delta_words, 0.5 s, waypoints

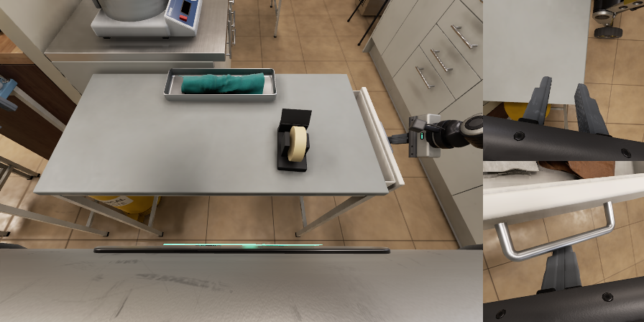R 459 526 352, -29 85 45, 1 -47 88, 0. L -393 249 217, 24 97 0, -17 4 -98, 30. Base. Head 0 62. Camera 1251, 0 88 47, 100 0 0

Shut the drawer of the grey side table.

R left 41 up 1 away 1 ccw 3 tipleft 4 open 1 L left 1 tipaway 0 B500500500 E501499
